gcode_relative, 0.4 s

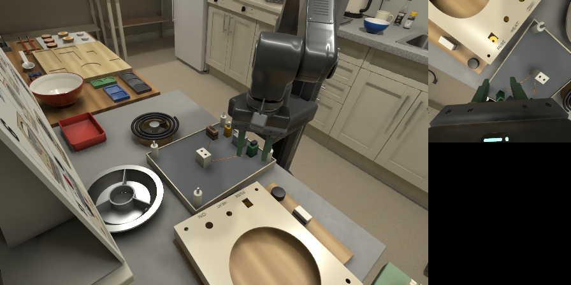R 478 261 962, 0 0 -100, 62 -78 0, 46. Base. Camera 841 507 1345, -53 -55 -65, -76 65 8

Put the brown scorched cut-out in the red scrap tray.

G91 G1 X-16.1 Y-87.8 Z0.4 A0.1 B-0.3 C-20.1 S45.8
